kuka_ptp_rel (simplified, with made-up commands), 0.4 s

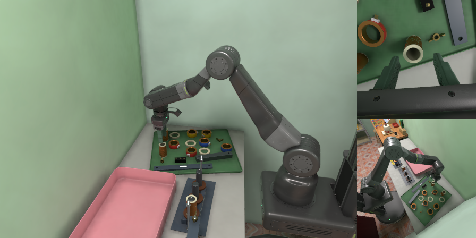R joints 13 52 63 0 65 -12, 642 -201 120, -1 0 -100, 2 100 0, 52. Torso joints 431. Base. Camera 313 818 795, 21 -86 -48, -97 -22 -3

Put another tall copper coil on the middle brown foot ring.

PTP_REL {A1 0.55, A2 1.94, A3 -0.79, A4 0.00, A5 -1.16, A6 -0.55}
